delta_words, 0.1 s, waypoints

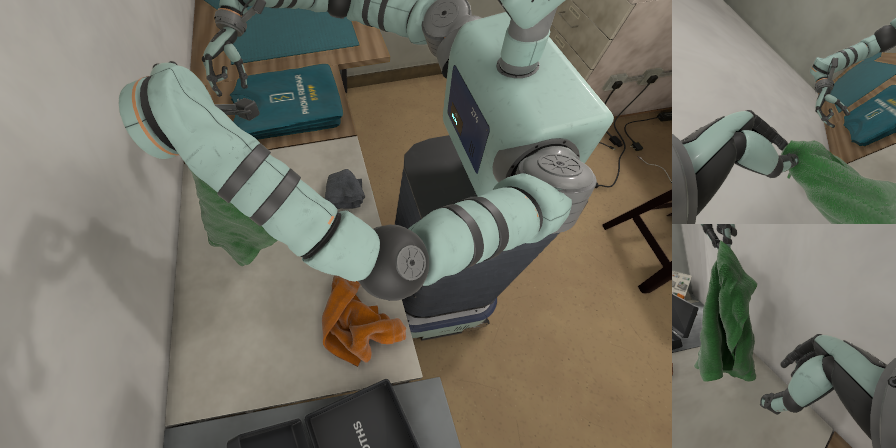R -253 496 645, 23 81 -54, -82 -14 -56, 29, tips 12 11 105, 13 68 106, 5 36 62. L -243 356 421, -21 90 37, 44 43 -79, 0, tips 13 -32 103, 14 -45 104, 6 -38 53. Base. Camera 1648, -4 86 51, 100 5 0

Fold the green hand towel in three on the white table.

R away 1 tipaway 0 open 1t500500500i500501499m500500500 L left 1 away 1 tipaway 0 open 1t501489496i502510496 B500500500
